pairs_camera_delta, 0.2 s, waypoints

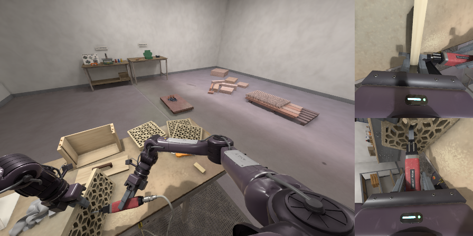R -221 364 501, -42 85 -31, 13 39 91, 42. L -387 356 484, 21 78 59, 97 -25 -1, 18. Base. Camera 730, 0 -82 -57

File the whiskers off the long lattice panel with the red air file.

R: position x=+0 y=-1 z=-2 rotation rx=-1.8 ry=-0.7 rz=-0.2 grip=-10 | L: position x=+0 y=+0 z=+1 rotation rx=-0.1 ry=-0.2 rz=+0.0 grip=-18 | base forward=+0 left=+0 turn_left=+0.0
